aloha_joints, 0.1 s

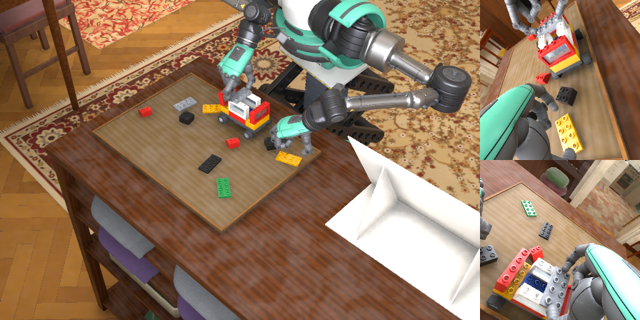R joints 126 11 -89 113 72 -83 94, 423 129 926, -2 7 -100, 97 22 0, 35, tips 16 13 112, 16 81 113, 7 45 64, -10 43 56, -22 42 51. L joints 122 105 -98 125 115 -69 -44, 401 330 864, 1 0 -100, -49 87 -1, 40, tips 15 -9 116, 15 -85 117, 6 -43 74, -10 -41 66, -22 -39 59. Torso joints 126. Base. Camera 1163 1217 1969, -40 -59 -70, -82 57 -1
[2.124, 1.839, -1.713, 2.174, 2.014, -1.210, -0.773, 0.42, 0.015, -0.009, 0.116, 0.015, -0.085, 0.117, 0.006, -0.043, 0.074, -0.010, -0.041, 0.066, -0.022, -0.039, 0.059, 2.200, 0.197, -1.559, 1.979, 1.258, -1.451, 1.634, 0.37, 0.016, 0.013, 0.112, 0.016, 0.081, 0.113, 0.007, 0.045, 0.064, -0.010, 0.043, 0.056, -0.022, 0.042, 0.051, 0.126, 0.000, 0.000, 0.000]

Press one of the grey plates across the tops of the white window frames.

[2.123, 1.834, -1.714, 2.169, 2.016, -1.210, -0.774, 0.42, 0.015, -0.009, 0.116, 0.014, -0.085, 0.117, 0.006, -0.043, 0.074, -0.010, -0.041, 0.065, -0.021, -0.039, 0.059, 2.186, 0.196, -1.576, 1.981, 1.245, -1.442, 1.636, 0.21, 0.016, 0.038, 0.105, 0.019, 0.056, 0.105, 0.007, 0.045, 0.063, -0.011, 0.043, 0.056, -0.021, 0.042, 0.051, 0.125, 0.000, 0.000, 0.000]
